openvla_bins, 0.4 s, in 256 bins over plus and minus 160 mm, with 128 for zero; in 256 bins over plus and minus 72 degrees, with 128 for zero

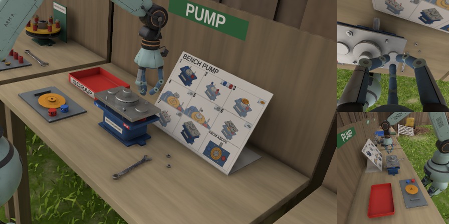R -73 -74 1302, -10 90 42, 44 42 -79, 16, tips 0 -16 147, 14 8 147, -14 8 146. Base. Camera 758, 12 -87 -48

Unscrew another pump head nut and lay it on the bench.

90 100 182 120 181 153 29 128 128 128 128 128 128 128 128 128 128 128 128
